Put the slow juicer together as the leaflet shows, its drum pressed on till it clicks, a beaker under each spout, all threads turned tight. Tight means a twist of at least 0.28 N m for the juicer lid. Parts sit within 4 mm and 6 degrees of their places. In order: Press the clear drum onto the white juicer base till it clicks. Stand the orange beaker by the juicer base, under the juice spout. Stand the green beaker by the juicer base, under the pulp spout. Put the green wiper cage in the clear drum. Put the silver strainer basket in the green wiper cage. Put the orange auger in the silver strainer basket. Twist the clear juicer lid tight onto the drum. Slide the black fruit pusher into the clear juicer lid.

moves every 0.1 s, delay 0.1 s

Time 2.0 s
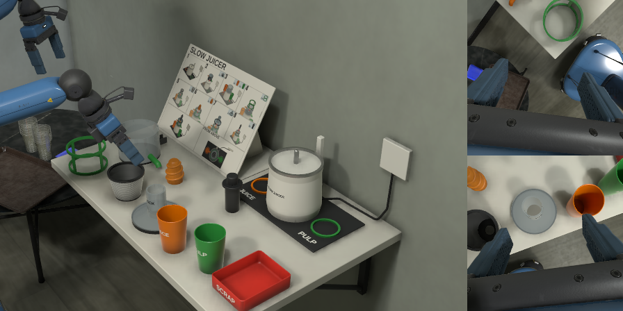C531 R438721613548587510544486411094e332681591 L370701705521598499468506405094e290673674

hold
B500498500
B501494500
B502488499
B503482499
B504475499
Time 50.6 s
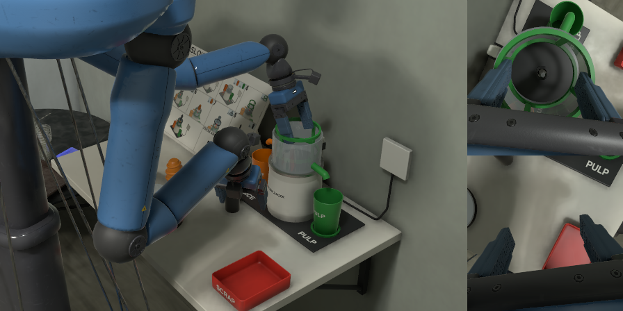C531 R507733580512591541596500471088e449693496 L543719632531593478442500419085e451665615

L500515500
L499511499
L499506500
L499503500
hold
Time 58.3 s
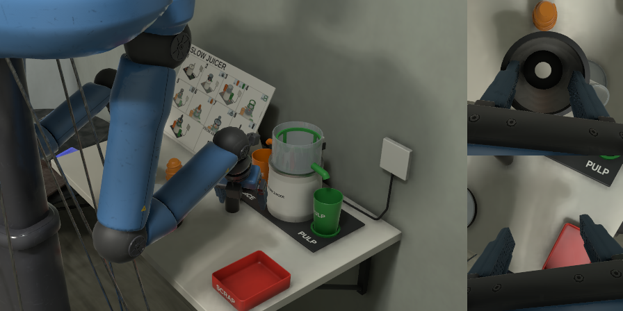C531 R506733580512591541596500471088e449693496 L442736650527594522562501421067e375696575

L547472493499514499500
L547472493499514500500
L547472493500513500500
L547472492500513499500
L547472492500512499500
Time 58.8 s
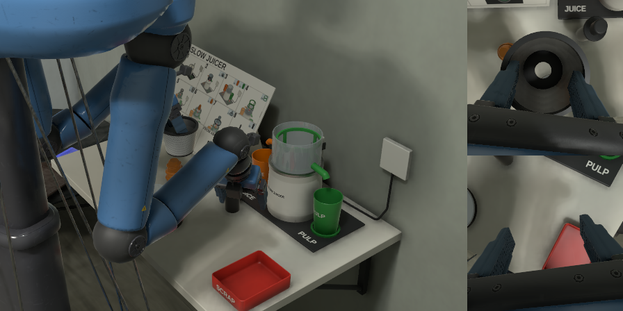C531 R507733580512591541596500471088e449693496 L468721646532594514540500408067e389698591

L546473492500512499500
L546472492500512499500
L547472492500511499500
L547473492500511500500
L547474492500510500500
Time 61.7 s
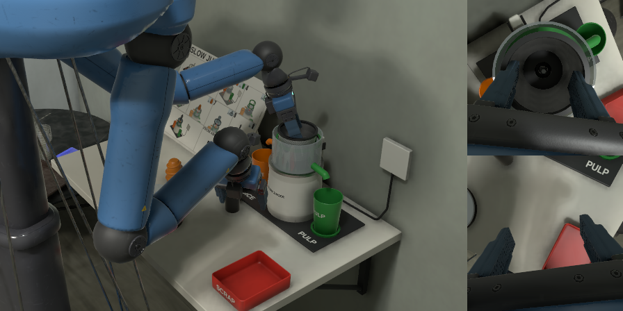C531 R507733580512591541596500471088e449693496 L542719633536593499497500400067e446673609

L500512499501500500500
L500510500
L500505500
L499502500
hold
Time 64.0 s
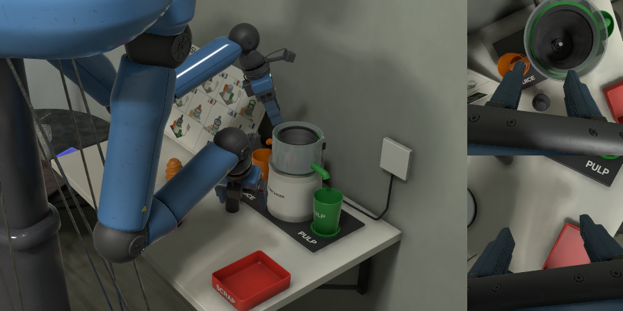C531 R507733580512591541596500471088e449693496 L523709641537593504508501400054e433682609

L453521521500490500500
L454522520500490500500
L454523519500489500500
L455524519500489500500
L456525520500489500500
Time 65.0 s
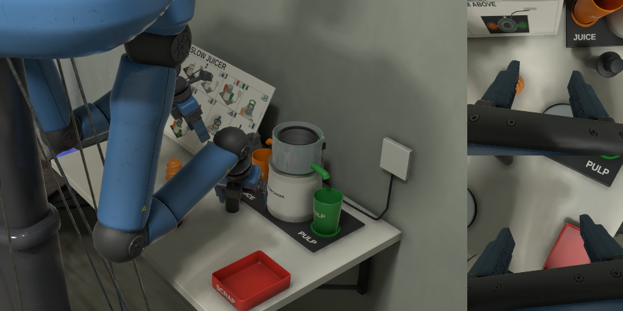C531 R507733580512591541596500471088e449693496 L476734662534593516545500410066e399696601

L461533517501492500500
L466535515501493501500
L477532510500495501500
L489527505500497500500
L496515502
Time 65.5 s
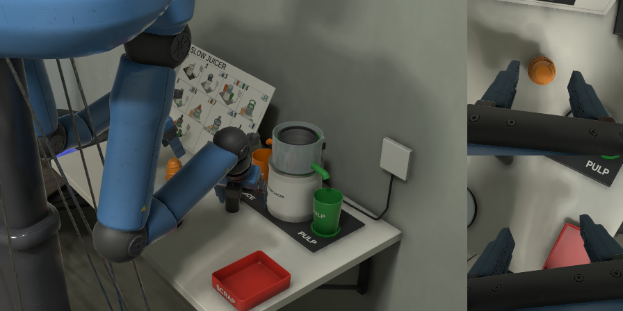C531 R506733580512591541596500471088e449693496 L458754670531593521556500417066e391698595

L499504500
hold
hold
hold
L500505500500503500500
L501511499500508500500
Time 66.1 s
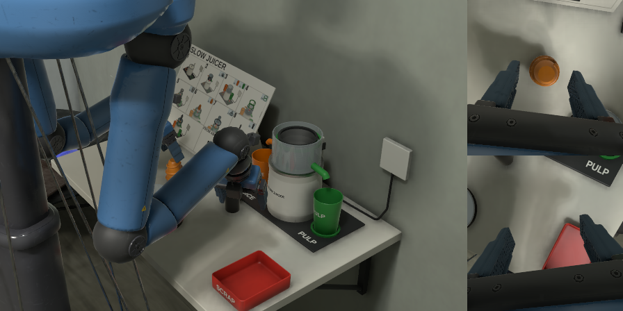C531 R507733580512591541596500471088e449693496 L458756670532593520555500416066e391698595

L501514498500511500500
L500516498500512500500
L500515498500510500500
L500511499500506500500
L500506500
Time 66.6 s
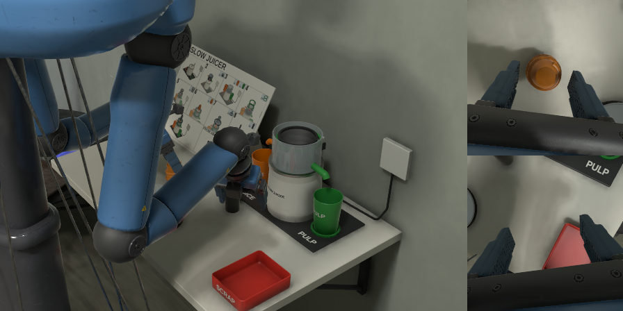C531 R507733580512591541596500471088e449693496 L458763669535593515539500408066e391698596

hold
hold
L499500499500500500460
L499500499500500500460
L500500500500500500460
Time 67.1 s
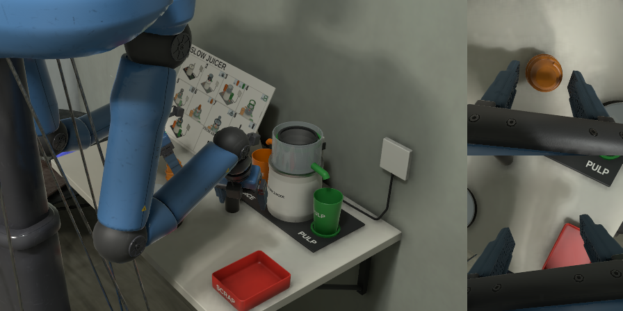C531 R507733580512591541596500471088e449693496 L458764669535593514538500408066e392698596

hold
L500499500500500500460
L500499500500500500490
L500499500500500500490
L500499500500500500490
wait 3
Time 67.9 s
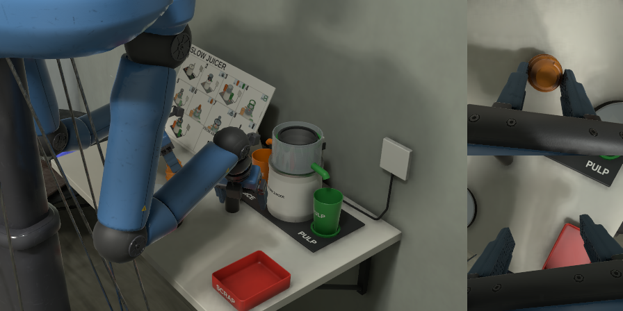C531 R507733580512591541596500471088e449693496 L458764669535593514538500408044e392698597

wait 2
L500490500
L500479499
L503469498500501500500
L506465497
L509470497500501500500
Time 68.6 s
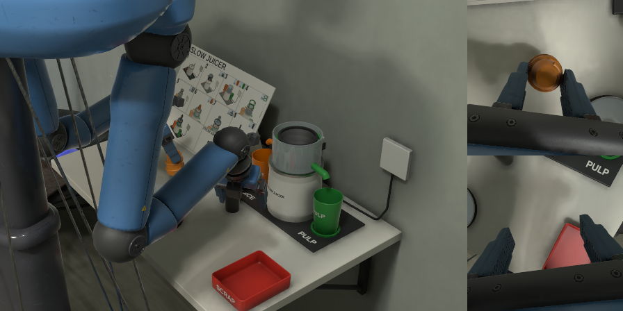C531 R507733580512591541596500471088e449693496 L459752669535593514537500407044e391698596

L509480497500501500500
L506490498500501500500
hold
hold
hold
hold
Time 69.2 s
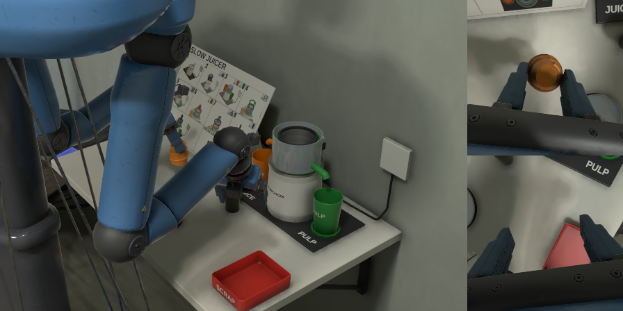C531 R507733580512591541596500471088e449693496 L462747668535593514536500407044e392698597

L508489496500501500500
L517478492500502500500
L527470489500503500500
L533467486500504500500
L536465485500505500500
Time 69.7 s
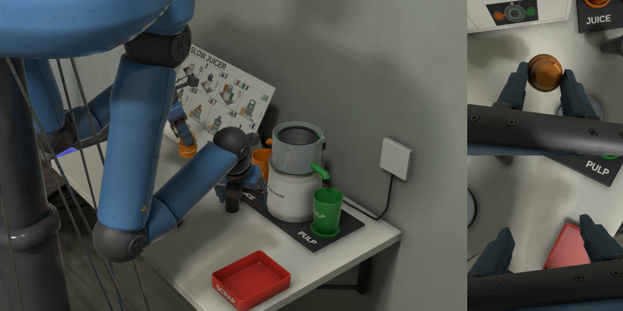C531 R507733580512591541596500471088e449693496 L473735663535593512532500405044e397697600

L537466484500505499500
L538466484500505499500
L538467484500505500500
L538466484500506500500
L538467483500506500500
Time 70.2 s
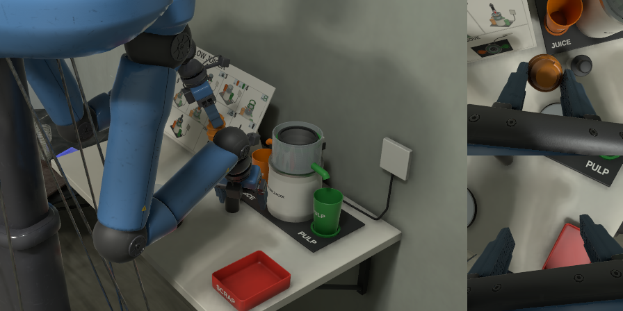C531 R507733580512591541596500471088e449693496 L491718655536593509524501403044e408694605

L538468483500506500500
L539468483500505500500
L540469483500505499500
L540471482500505499500
L542475481499505500500
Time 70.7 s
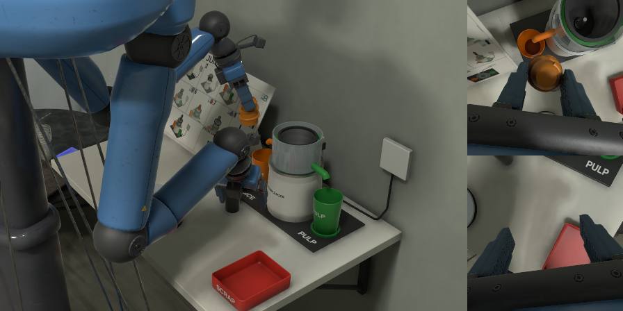C531 R507733580512591541596500471088e449693496 L516700645537593505512501401044e431683611

L544479481500505500500
L546488481500504499500
L545498481500504499500
L535514484500503499500
L524528489500502499500
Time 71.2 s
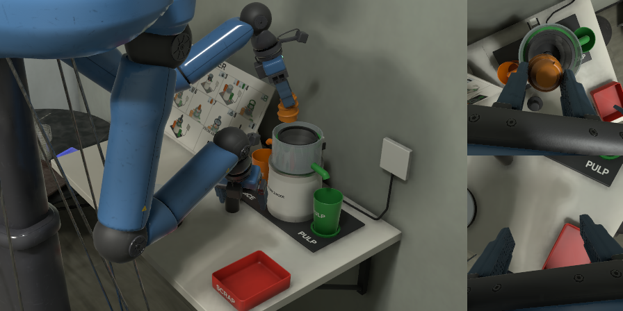C531 R507733580512591541596500471088e449693496 L538695635537593502505500400044e445673610

L511535495
L502534499
L498529500
L499521500
L499511500
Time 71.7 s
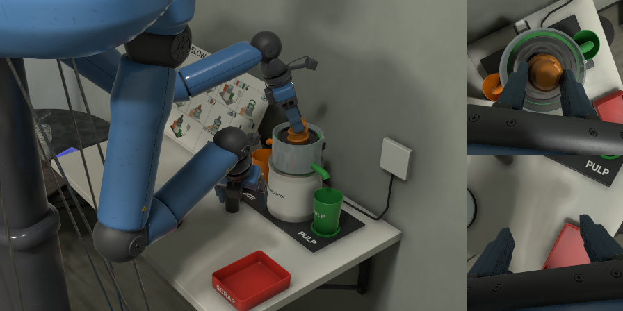C531 R507733580512591541596500471088e449693496 L542712633538593502504500400044e446673608

hold
hold
hold
L499504500500500501500
L499509500
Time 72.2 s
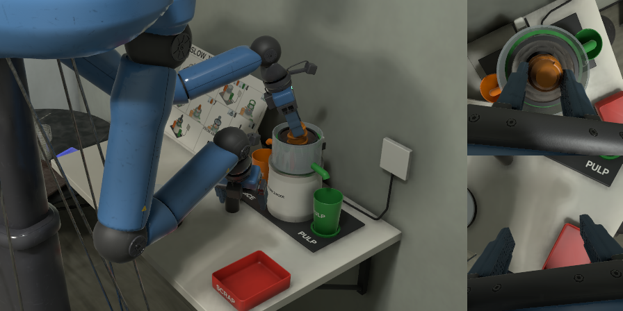C531 R507733580512591541596500471088e449693496 L542715633537593502504500400044e445674608

L499510500
L499510500
L499511500
L500512500
L500511500
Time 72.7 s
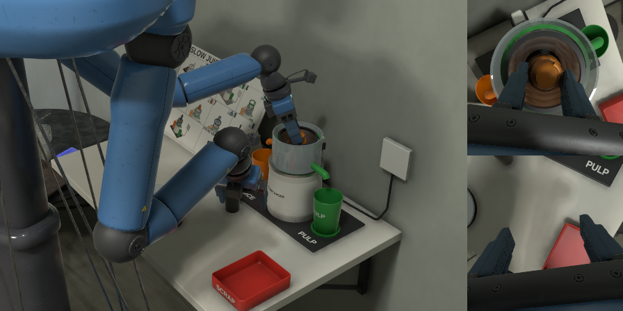C531 R507733580512591541596500471088e449693496 L542721633537593502504500400044e444674608

L500509500
hold
hold
hold
L499503500500501501510
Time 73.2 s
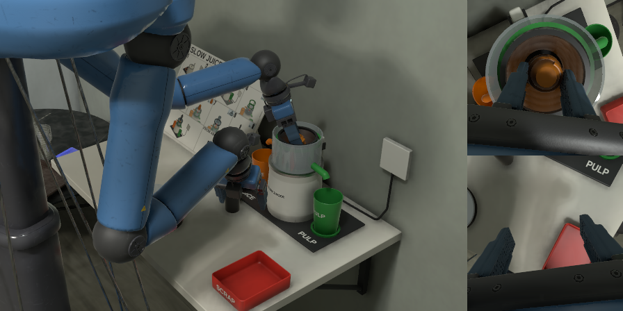C531 R506733580512591541596500471088e449693496 L542723633537593502504500400044e444674608

hold
hold
hold
hold
hold
L500487500
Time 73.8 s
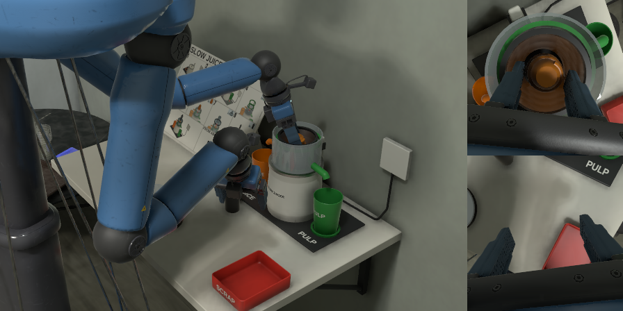C531 R507733580512591541596500471088e449693496 L542724633537593501503500400054e444674608

L499473500
L492465499
L481465497500500502500
L466476496500500504500
L453490496500499504522
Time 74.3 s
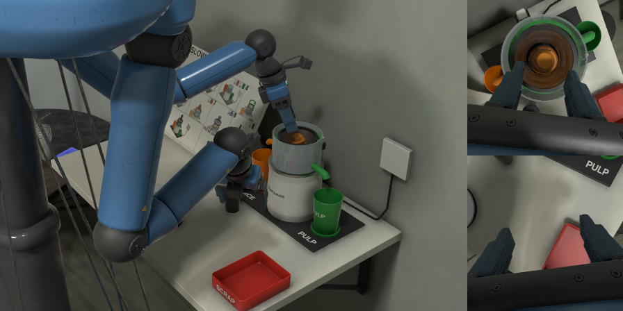C531 R507733580512591541596500471088e449693496 L536709632535594502503501400054e443675608

L446503495500499505500
L446510495499500506500
L447515495499500507500
L448518495500500507500
L448521496500500507500
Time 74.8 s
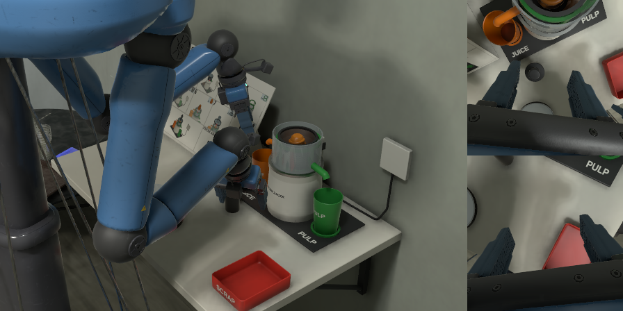C531 R507733580512591541596500471088e449693496 L505713629525597501504501400077e422689603

L448522496499500507500
L449523495499500508500
L450524495500500508500
L451525496500500507500
L452526496499500507500
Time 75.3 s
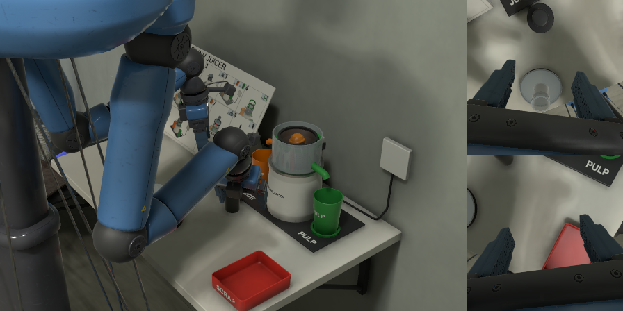C531 R507733580512591541596500471088e449693496 L477726627512599501504500400076e402696596

L453527496499500506500
L455529496500499506500
L457531496500500506500
L462532496500500505500
L474530497500500503500
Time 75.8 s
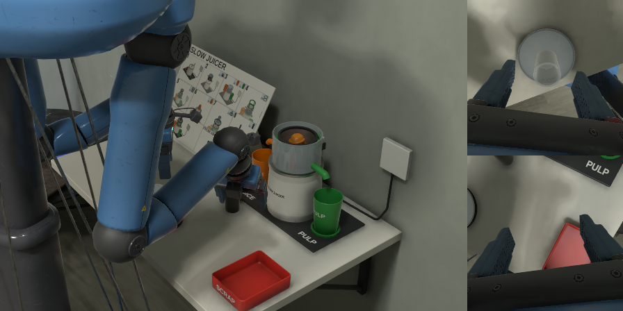C531 R506733580512591541596500471088e449693496 L453743625502600500504500400076e383698587

L486526499500500502500
L495515500
hold
hold
hold
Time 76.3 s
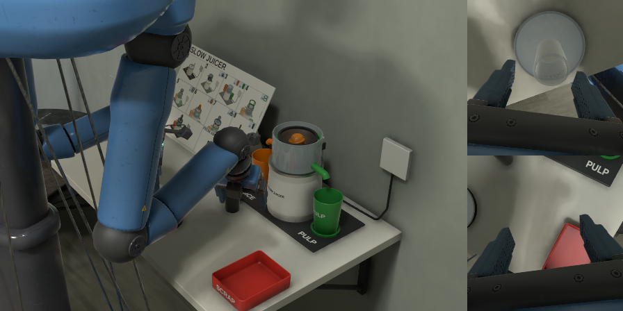C531 R507733580512591541596500471088e449693496 L449750625500600500504500400076e380698585

L500508496
L501516492
L501521494
L500521498
L500519500
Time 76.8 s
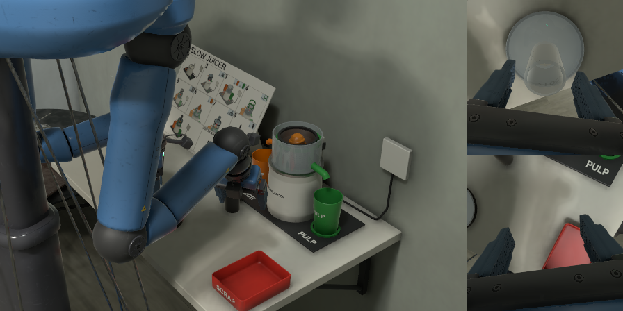C531 R507733580512591541596500471088e449693496 L450757622500600500504500400076e379698585

L500514500
L500508500
hold
hold
L500499500500500500469
hold
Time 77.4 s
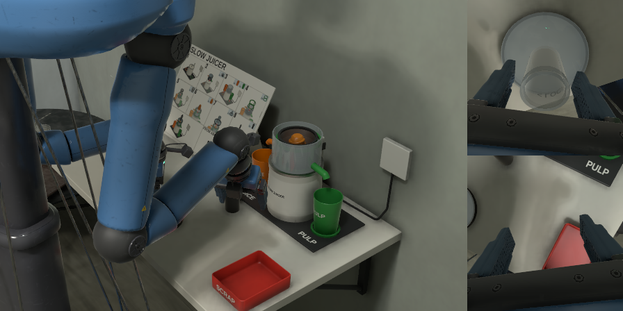C531 R507733580512591541596500471088e449693496 L450762622500600500504500400076e379698585

hold
hold
hold
hold
hold
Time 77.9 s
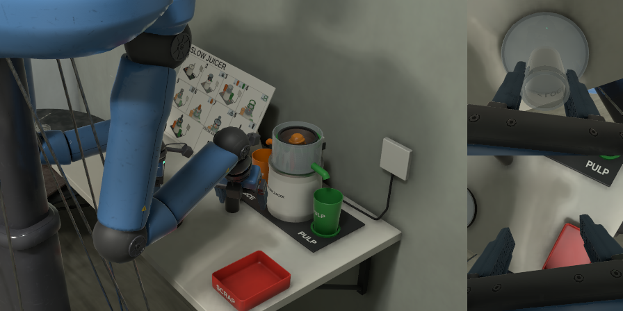C531 R507733580512591541596500471088e449693496 L450762622500600500504500400051e379698585

hold
L500490500
L500479500
L503470500501500499500
L506466501501500498500
L509470502501500498500
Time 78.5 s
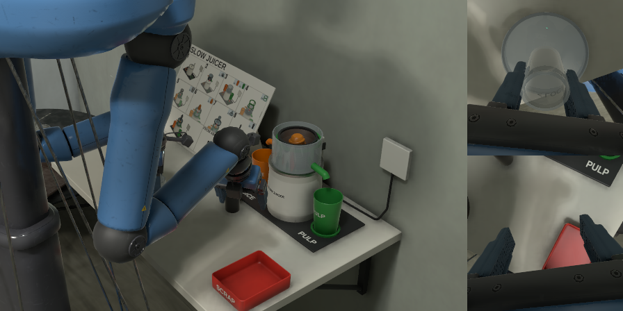C531 R507733580512591541596500471088e449693496 L451752623501600501504501400051e379698585

L509479502501500498500
L506489502501500498500
hold
hold
hold
hold
